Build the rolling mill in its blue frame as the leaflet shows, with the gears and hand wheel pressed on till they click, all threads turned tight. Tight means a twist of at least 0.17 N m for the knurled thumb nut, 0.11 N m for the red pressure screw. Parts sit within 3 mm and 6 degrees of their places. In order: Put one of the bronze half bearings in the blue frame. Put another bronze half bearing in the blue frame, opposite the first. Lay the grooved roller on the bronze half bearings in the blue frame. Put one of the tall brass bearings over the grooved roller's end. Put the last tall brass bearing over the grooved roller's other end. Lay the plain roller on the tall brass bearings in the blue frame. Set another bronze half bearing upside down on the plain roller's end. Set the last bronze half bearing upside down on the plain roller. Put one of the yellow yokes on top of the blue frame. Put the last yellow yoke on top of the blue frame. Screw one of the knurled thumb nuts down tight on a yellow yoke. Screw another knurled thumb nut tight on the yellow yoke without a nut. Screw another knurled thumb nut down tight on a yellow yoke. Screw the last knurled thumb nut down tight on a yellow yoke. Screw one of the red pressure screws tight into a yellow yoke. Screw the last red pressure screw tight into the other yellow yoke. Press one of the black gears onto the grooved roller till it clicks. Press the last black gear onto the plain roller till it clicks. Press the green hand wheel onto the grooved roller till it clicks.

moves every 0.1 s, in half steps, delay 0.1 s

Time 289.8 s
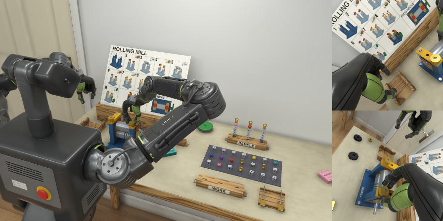C530 R467664509499600500418499558022t515528625i524565626m506565625r490540566l479539559e532600438 L417650533500600500443500418023t515480624i515427626m506457574r490460566l479461560e331630512

Rt500499500i500498500m500495500
Rt500501500i499496499m500499500
R501498496t501513496i498491497m500494497r500500499l500500499
R501498496500502500500t503526491i497485495m500489495r500500497l500500497
R501498496500512500500t504532487i497481493m500485493l501500497
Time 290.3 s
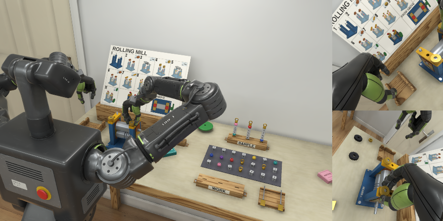C530 R467664508499600500418499558017t515531624i524563626m506562625r490540566l479539559e533600437 L417650533500600500443500418023t515480624i515427626m506457574r490460566l479461560e331630512

R501498496500522500500t504530487r500500497
R501498496500526500500t504526489i497483494m499487494r500500497l501501498
R501496496500526500500t506529487i496482493m498485493l500500498e490478491
R501496496500518500500r500500497l500500498
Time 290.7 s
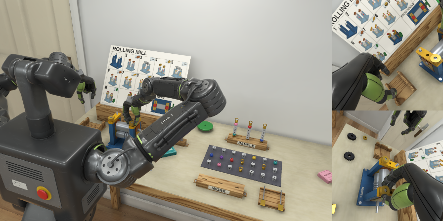C530 R467664508499600500426499568015t512533624i525562626m507562625r490540562l479539556e531596435 L417650533500600500443500418023t515480624i515427626m506457574r490460566l479461560e331630512

Rr500500497l500500498
Rt509528488l500501498
Rr500501497l500501498
hold
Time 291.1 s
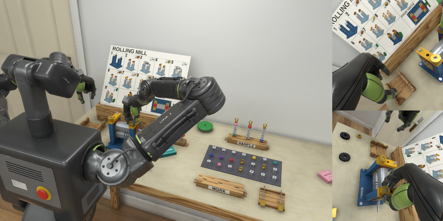C530 R467664508498600500432499573014t511533623i524563626m505562625r491540559l479540553e530594434 L417650533500600500443500418023t515480624i515427626m506457574r490460566l479461560e331630512

R501496496501510498500e501498498
R500496494500518500500t510529487i497481492r499501499l500501499e499496496
R500496494500522500500e497492495
R500496494500522500500e497492497
